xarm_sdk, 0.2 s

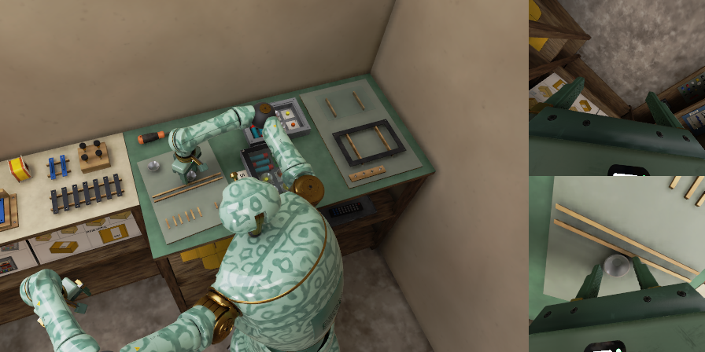R 570 -135 832, 0 0 -100, -12 99 0, 54. L 525 440 880, 0 -1 -100, -1 100 -1, 110. Base. Camera -64 423 2138, 27 -46 -85, -82 -57 5
right.set_servo_cartesian([570.4, -135.0, 832.3, 179.9, -0.3, -172.9])
right.set_gripper_position(418)
left.set_servo_cartesian([525.2, 439.7, 879.9, -179.5, -0.3, -179.6])
left.set_gripper_position(850)
base.move(0.0, 0.0, 0.0)

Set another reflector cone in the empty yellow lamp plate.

right.set_servo_cartesian([570.6, -135.6, 831.6, 179.9, -0.2, -172.9])
right.set_gripper_position(295)
left.set_servo_cartesian([525.2, 439.7, 879.8, -179.4, -0.3, -179.6])
base.move(-0.1, 0.0, 0.0)
